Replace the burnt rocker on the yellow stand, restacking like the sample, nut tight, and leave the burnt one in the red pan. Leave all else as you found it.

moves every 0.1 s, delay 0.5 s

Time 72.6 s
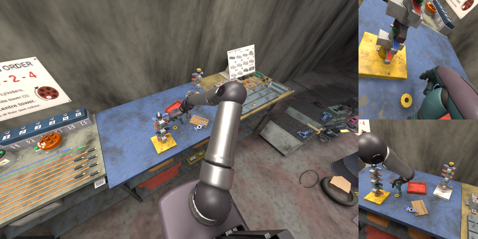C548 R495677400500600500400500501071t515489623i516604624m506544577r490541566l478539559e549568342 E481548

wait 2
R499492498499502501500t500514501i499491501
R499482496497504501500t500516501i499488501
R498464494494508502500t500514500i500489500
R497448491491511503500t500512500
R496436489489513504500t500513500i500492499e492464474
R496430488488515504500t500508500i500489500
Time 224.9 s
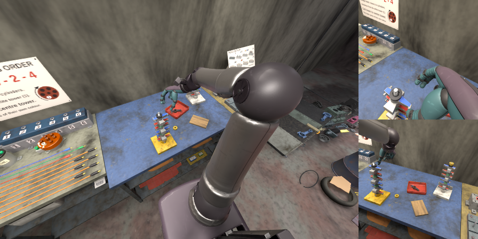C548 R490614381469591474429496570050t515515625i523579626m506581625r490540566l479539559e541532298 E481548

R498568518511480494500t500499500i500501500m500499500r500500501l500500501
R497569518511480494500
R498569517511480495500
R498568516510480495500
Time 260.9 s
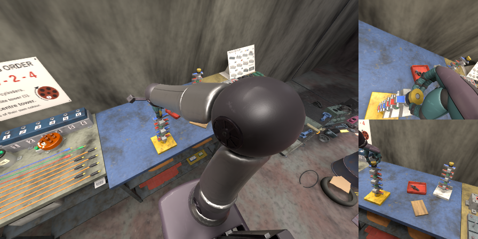C548 R475618370499600500504500600025t515526624i524565625m506566626r490542556l478541551e525527278 E481548

R502499499500569499500
R502499498500569499500
R502500498500569499500
R502500498500569499500
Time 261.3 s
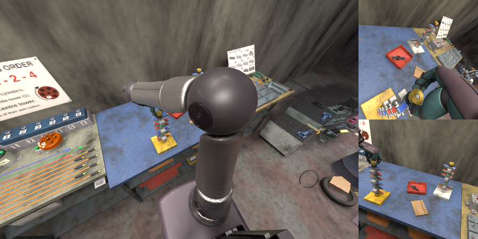C548 R475618370499600499569501572025t515525624i524565625m506566626r490542556l478541551e515530290 E481548

R501499498499566500500
R501499499499563500500t501519494i498490497m500490496r500501500
R501499499499550500500t500509498i499495499m500496498
R501499499500533500500t500499500i500501500m500501500r500499500
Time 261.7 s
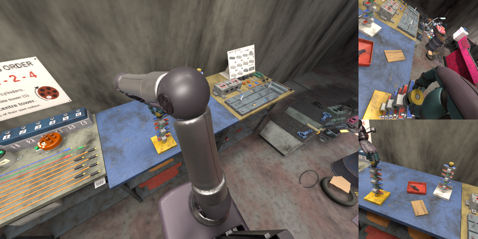C548 R475618370500600500600500504025t515525624i524565625m506566626r490542556l478541551e502537303 E481548

R501499499500517500500t500497500i500502500m500502500r500499500
Rt500496500i500504500m500504500
Rt500493500i500509500m500508500r500499502l500499502
Rt500495500i500509500r500499506l500499503
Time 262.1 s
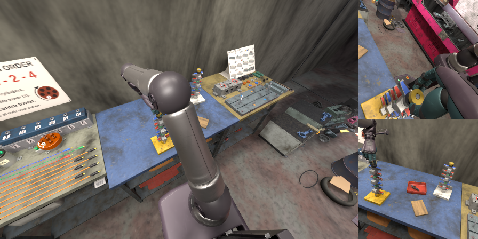C548 R475618370500600500578500438026t515525624i524565626m506566626r490543556l478541551e497544313 E481548

Rt500498500i500505500m500504500
Rl501498503
R502500499500494500500i500499500m500499500r500500502l501498503
R502500499500475500500r500500502l501499503
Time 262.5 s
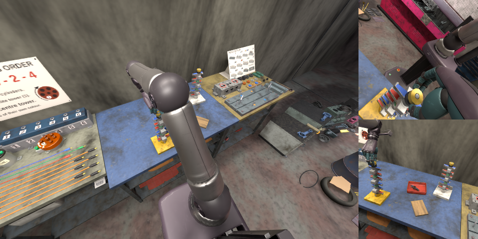C548 R475618370500600500568499427036t515520624i524571626m506572626r490541557l478541552e496545314 E481548

R501500499500454500500r500500502
R501499499500439500500r500500502l500500502
R501498498500433500500r500500502
R501498499500431500500
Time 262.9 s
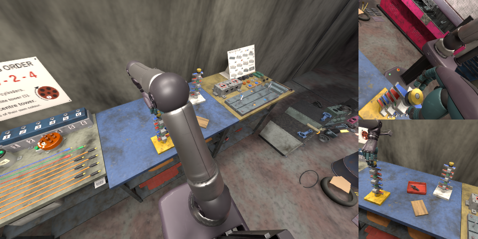C548 R475618370500600500569499428043t515518624i524575626m506575626r490540563l479539556e496545314 E481548

R501498499500431500500l500500501
R501499499501431500500
R501499499501431500500
R501499499501431500500
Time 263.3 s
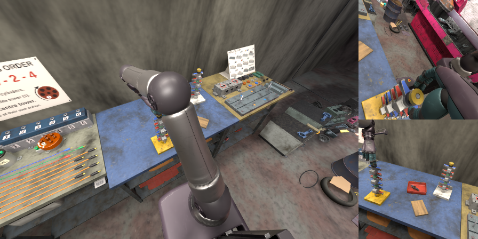C548 R475619370500600500597500475042t515518624i524575626m506575626r490540565l479539559e498540307 E481548

R501499499500431500500
R501499498500431500500
R501499498501433500500
R502499498501442501500
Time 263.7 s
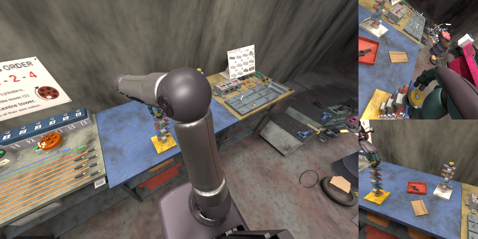C548 R475619370500600500587500549042t515518624i524575626m506575626r490540566l478539559e508532294 E481548

R502499499501451501500
R502498500501457501500
R501498500501461501500
R502498500501463501500
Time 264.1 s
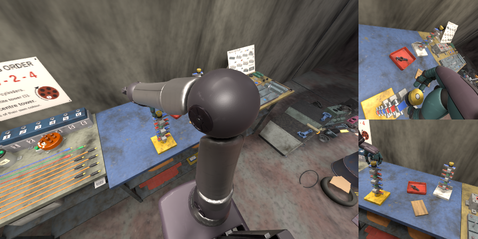C548 R475619370501600499528501596042t515518624i524575626m506575626r490540566l478539559e521527282 E481548

R502499501501464501500
R502499501501464500500e508501510
R501499501501461500500
R501499500501457500500e515503524
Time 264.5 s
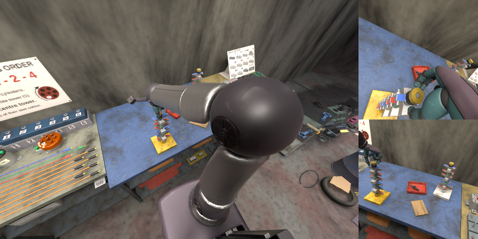C548 R475619370501600499476501597042t515518624i524575626m506575626r490540566l478539559e526527277 E481548

R501498500500452501500
R501498500500446502500
R501498500500439502500
R501499500500434501500
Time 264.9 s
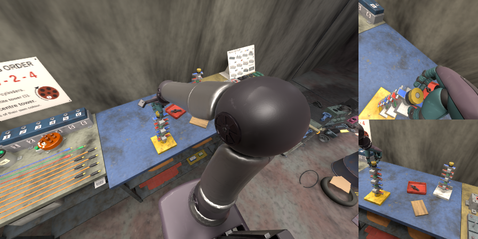C548 R475619370501600500441501581042t515518624i524575626m506575626r490540566l478539559e527527278 E481548

R501499500500431501500
R501500500500430500500
R502500499500430500500
R502500499500431500500
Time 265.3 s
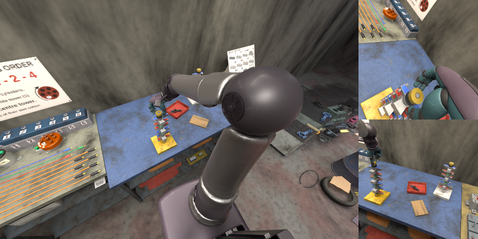C548 R475618370501600500407501536042t515518624i524575626m506575626r490540566l478539559e533529290 E481548

R502500499499431500500
R502500499499431499500
R501501499500431499500
R501501499500434499500
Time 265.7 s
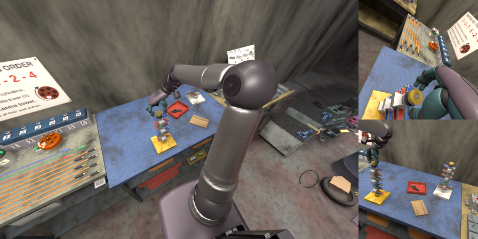C548 R474618370500600501408500461042t515518624i524575626m506575626r490540566l478539559e538537311 E481548

R500500499500438499500t500505500i500494500m500494500
R501500499500453498500
R500500499500469498500t500505500i500494499m500494499
Rt500504500i500497500
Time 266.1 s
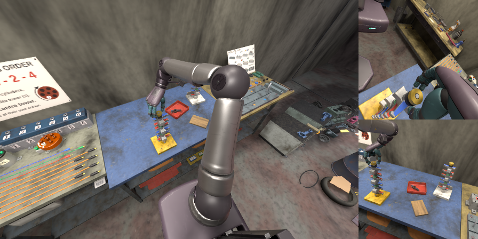C548 R475618370499600500452499412042t515518624i524575626m506575626r490540566l478539559e536545324 E481548

Ri499497499m500497499
R501499499501498500500t501511498i499494499m500494499r500500498l501501498
R501499499501501500500t501512497i499493498m500494498r500500497
R501499499501519500500t501513497i499492499m500493498l501501497
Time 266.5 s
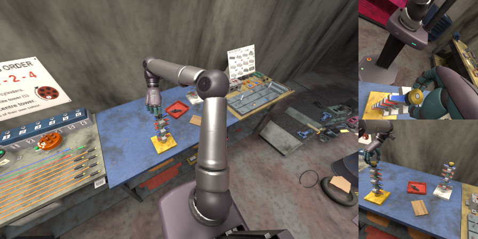C548 R475618370499600499517499401031t515523624i524569625m506569626r490540566l478539559e527554334 E481548

R501499499500540500500t501510498i499493499r500500497
R502499499500558500500t500508498i499495499m500495499r500500497l500500498
R502500500500566500500t500507499m500496499l500500498
R501499500500568500500t500506499i500497499r499500497l500500498
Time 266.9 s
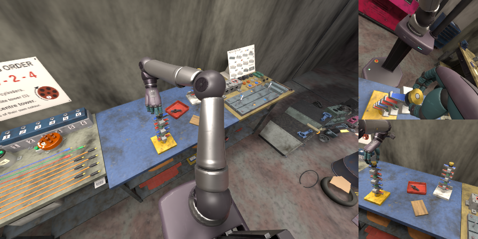C548 R475618370500600500522500402027t515525624i524567625m506567625r490541564l479539558e526554334 E481548

R501499500500569501500t501505499m500497499l500501498
R501499500500570501500t501504499i500498499r500501498
R502500500500570501500t501503500i500498500m500498500r500501500l500501500
R502500500500570501500t500502500r500501502l500500502
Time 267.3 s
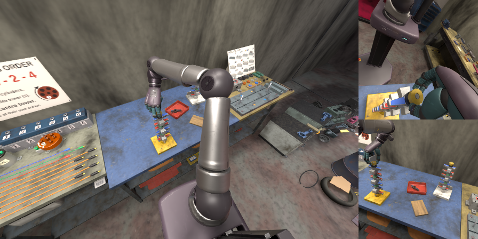C548 R475618369500600500472500404027t514525624i523566625m506566625r491540561l479540555e532549329 E481548

R502500500501570500500i500498500r500500503l500499502
R502500499501570500500m500498499l501499502
R502500499501569500500t501502499r500500502l501499502
R502500499501563500500i499499499r500500502
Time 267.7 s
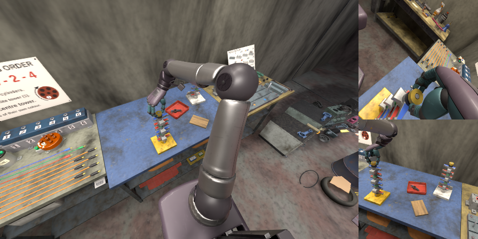C548 R475618369500600500418500442028t515524624i524567625m506567625r490541559l479541553e538542319 E481548

R502500499501557500500i499499500
R502500499501551500500l500500501
R502499499501545500500t501506499i500496499m500496499
R502499499501539500500t500508499i499495499r500500497l500501498e488498479
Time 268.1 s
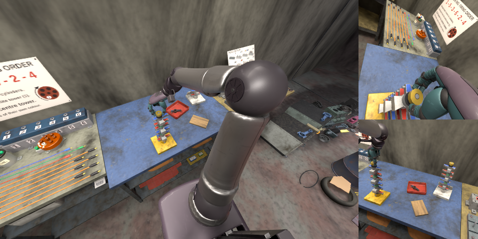C548 R475618370500600500403501525028t514524625i524566626m507567625r490541562l479540556e534530293 E481548

R501499499501536500500t500507499
R501499499501535500500t500506499
R501500499500537500500t500504499i500496499r500501498l500501498
R501500499500538500500t500503499i500497499m499497499
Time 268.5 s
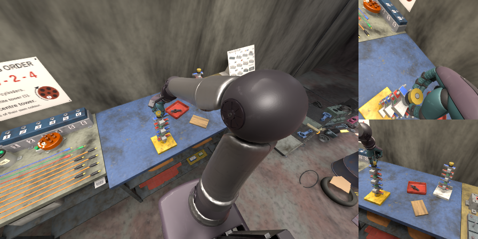C548 R475619370501600499430501572028t515524624i524567626m507567625r490541563l479539557e530527282 E481548

R501499500501539500500t500502500l501500500
R501499500501545500500t501501500r500499501
R501499500501554500500t501503499m500497499l500499501
R501499500501562500500t501504499
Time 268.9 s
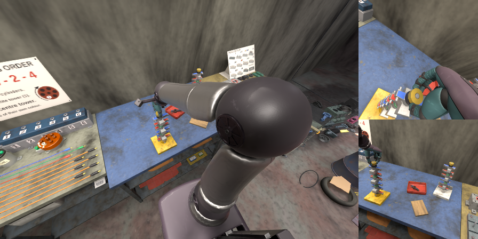C548 R475619370500600500469501595027t515525624i524567626m507567625r490541560l478541555e526527277 E481548

R501499500501567499500
R501499499500569499500t501508499i499496499m500496499r499501499l500500499
R501499499500570499500t501509499i499495499r499501498l500501498
R501500499500570500500r500501497l501501498
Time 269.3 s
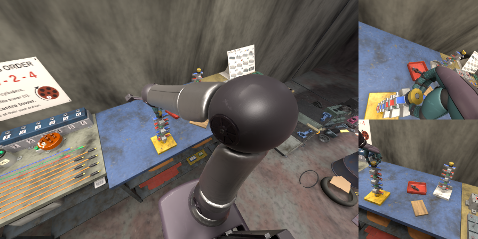C548 R475619370500600499516501599028t515524624i524567625m506567625r491541560l479540555e523527280 E481548

R501500499499569500500t501507499i500497500l501501498
R501500499499569500500t502505499m500498499
R501500499499569500500t502504499i500498499r500500501l500500501
R501500499499568500500t502503499r500500502l500499502
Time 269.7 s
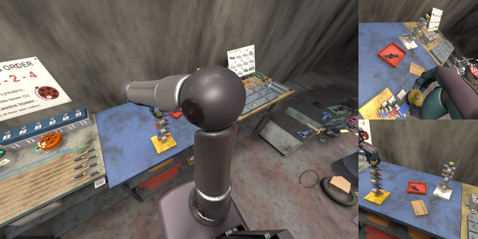C548 R475619370500600500579500561027t514524624i524566625m506566625r490541559l478540554e512531293 E481548

R501500499499565500500t502503500i500499500m500498500r500499503l500499503
R501499499499554501500t501501500i500499500m500499500r500500501l500500501
R501499500499538501500t499500500i500499500m500499500r500500498l500501498
R501500500499521501500t500498500i500502500m500502500r500500498l500501498
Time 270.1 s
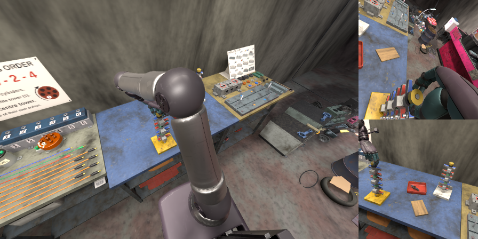C548 R475619370500600501599500489028t514524624i524566626m506566625r490542558l479541552e501538305 E481548

R501500500t500496500i500504500m500504500r500500498
Rt501493500i500509500m500508500r500500501l500500501
Rt501496500i500507500r500500502
Rt501499500r500497504l501497503
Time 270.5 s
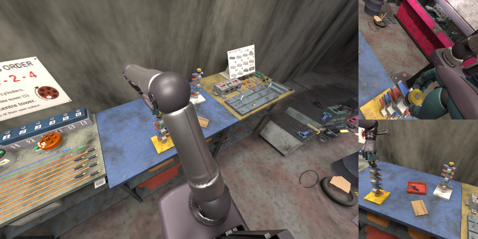C548 R475619370501600501574500433029t514523624i524567626m506567626r490542559l478541554e497545313 E481548

Ri499501500r500499505l501498504
R501499499500497501500l500500503
R501499499500479501500r500501503l500500503
R502499499500459500500
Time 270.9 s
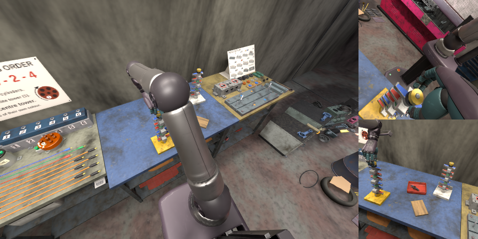C548 R475619370501600500568499427042t514518624i524574626m506574626r490541559l478541553e497545315 E481548

R502499499500442500500r500500502
R502499499500434500500l500500501
R501499499500432500500
R501499499500431500500e529474464
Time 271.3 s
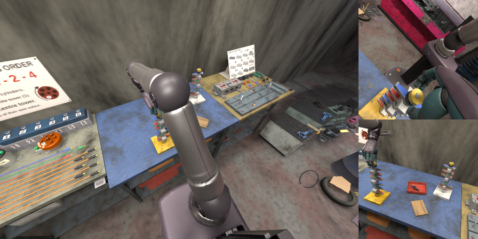C548 R475619370500600500572500430042t515518624i523575626m506575626r490540564l478540558e497545314 E481548

R501499499501431499500
R501499499501431500500
R501499499501431500500
R501499499501431500500
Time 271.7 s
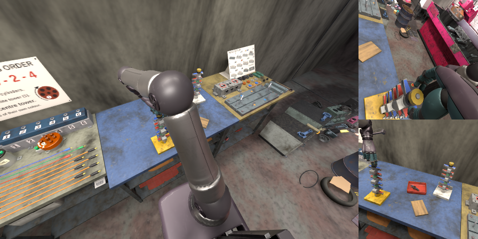C548 R475619370500600500598500481042t515518624i523575626m506575626r490540566l478539559e499541308 E481548

R501499498501431500500
R502499498501433500500
R502498498501441500500
R502498499501450501500
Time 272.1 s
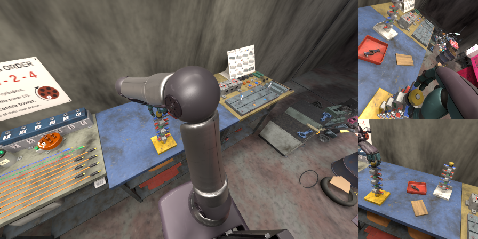C548 R475619370500600499579500562042t515518624i523575626m506575626r490540566l478539559e511531293 E481548

R502498500501457501500
R502499500500460501500
R502499501501462501500
R502499501501464500500
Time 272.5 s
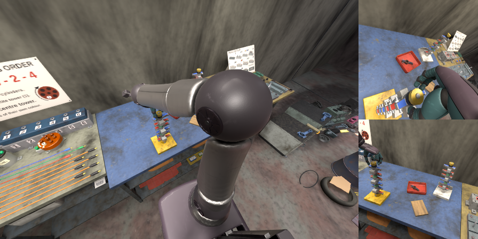C548 R475619370501600499516501599042t515518624i523575626m506575626r490540566l478539559e522527281 E481548

R502499501501465500500e508501507
R502499500501463500500
R501499500500460501500
R500498500500457501500
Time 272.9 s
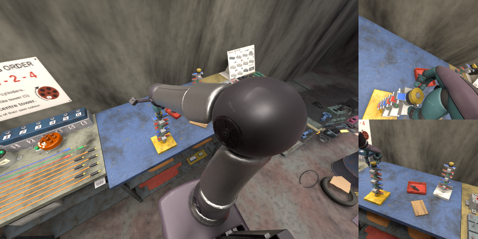C548 R475619370500600499470501595042t515518624i523575626m506575626r490540566l478539559e526527277 E481548

R500498500500453501500
R500498500500446501500e518509544
R501499500500438501500
R501499500500433501500
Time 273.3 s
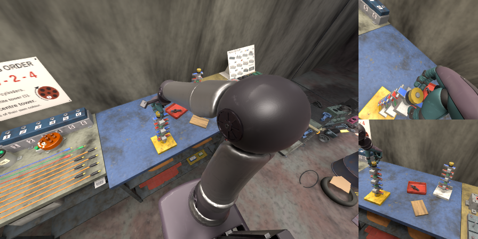C548 R475619370501600500435501576042t515518624i523575626m506575626r490540566l478539559e528527280 E481548

R502499500500431501500
R502499500500431501500
R502500499500432501500
R502500499500432500500
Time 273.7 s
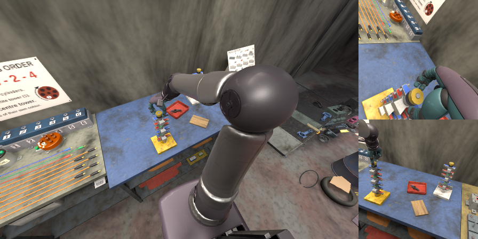C548 R475619370501600500404501529042t515518624i523575626m506575626r490540566l478539559e533529292 E481548

R501501499500433500500
R501500500500435499500
R500500499500445499500t500505500i500494500m500494500
R500500499500462499500
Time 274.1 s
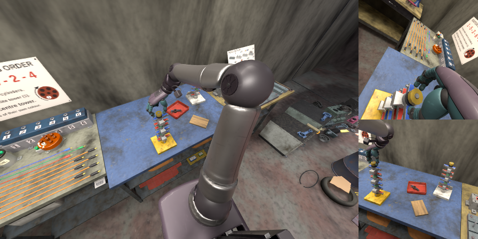C548 R475618370500600500411500455042t515518624i523575626m506575626r490540566l478539559e538538312 E481548

R501500499500478499500t500505500i500494500m500494500
Rt500504500
Rt500506499i500496499m500496499r500500499
Rt501512497i499493498m500493497r500500497l501500497
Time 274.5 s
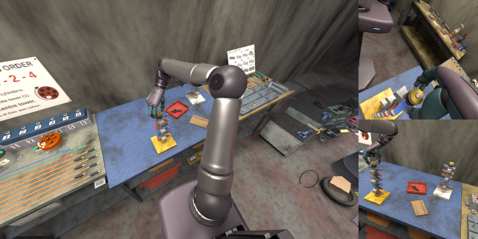C548 R475619370499600500463500407040t515519624i523574626m506574626r490540566l478539559e533548328 E481548

R501499499500509500500t501513497i499493498m500493497
R501499499500530500500i499493498m500493497r500500497
R501499499500550500500t500510498m500493498r500500497l501500498
R501499499500563500500t500509498i500494499m500494498l501501498
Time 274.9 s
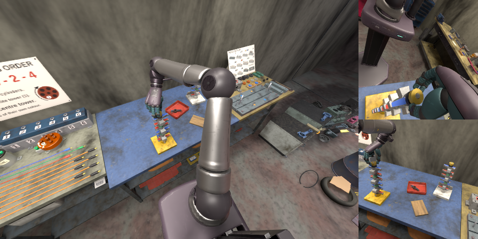C548 R475619370500600500481500402029t515525624i524568626m506568626r490540566l478539559e531550330 E481548

R501499499500567500500i500495499m500495499r499500497l500500498
R501499499500569501500t501507498i500496499l500500498
R501499499500569501500t501506499m500496499r500501497l500500498
R501499500500570501500t500505499i499498500m500497499r500501498l500501498
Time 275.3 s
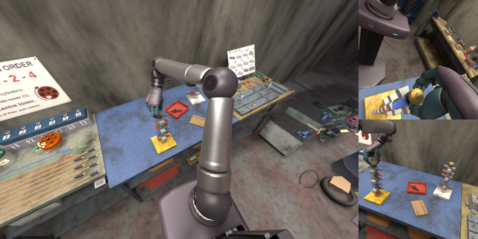C548 R475619370500600500458500409026t515526624i523567625m506567625r491540562l479539556e534547327 E481548

R501499500500569500500t500504499l500501499
R501500500501569500500r500501500l500501500
R501500500501565500500t501503499r500501501l500500501
R502499500501558500500i500498499m500498499r500501502l500500502
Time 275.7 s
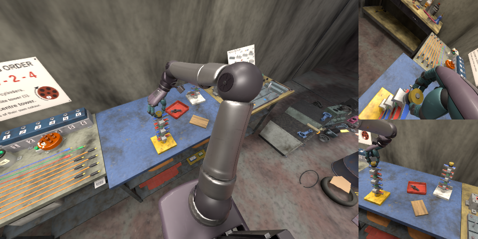C548 R475619369500600500407500462027t515525624i524566625m506567625r490540559l479540553e538537311 E481548

R502499500501551500500t501505499
R502499500501545500500t500508499i499497499m500496499
R501499500501541500500t500511498i499494499m499494498r500500498l500500498e487497476
R501499499501538501500t500512498i499493499m499493498l500501498
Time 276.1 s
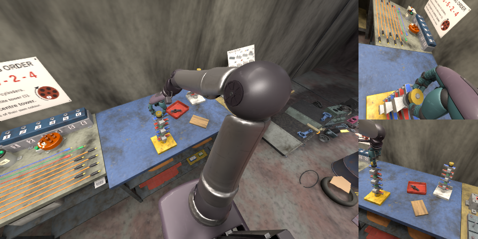C548 R475619370501600499404501529027t515525624i524567626m506567625r490541558l478541553e535530295 E481548

R501499500501537501500t500510498i499494499r500501497
R501499500500538501500t500508498i499495499m500495499l500501498
R502499500500538500500t501505499i499496499m500496499
R502499500500540500500t501503499i499497499m500497499l501500500
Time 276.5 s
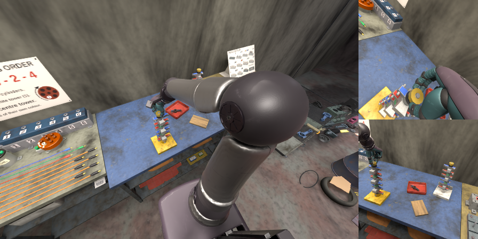C548 R475619370501600499435501576027t516526624i524567625m507568625r490542560l478541554e529527281 E481548

R502499500501542500500t501502499i499498499m500497499r500499502l501499502
R502499500501545500500t501501500r500499503l501499503e482502514
R502499500501546500500t501504499r500499503
R502499500501547499500t501508498i499496499m500495498r499500501
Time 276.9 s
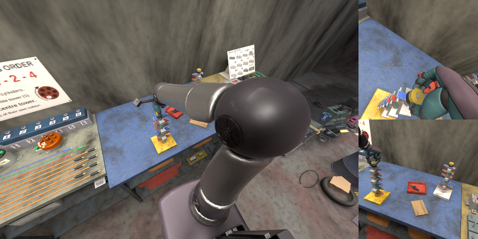C548 R475619370500600499470501595026t515526624i524567626m506568625r490543557l478542551e526527277 E481548

R502499500501547499500t501510498i499495499r499501498l500500499
R502499500501547499500t502511498m500494498l500501498
R502499499500546500500i499495499m500494498r500501497
R503499499500546500500t504511498l500501498
